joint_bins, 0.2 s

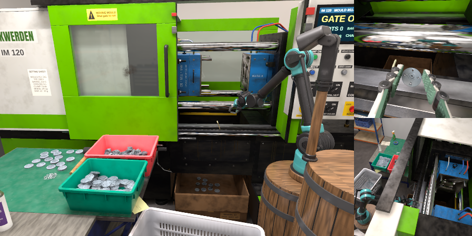R joints -29 22 136 -22 40 -136, 886 267 236, 78 16 -60, 3 -97 -23, 45. Camera -918 583 756, 95 8 -31, 8 -100 -1

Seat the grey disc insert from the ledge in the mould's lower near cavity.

126 112 107 143 125 144 96
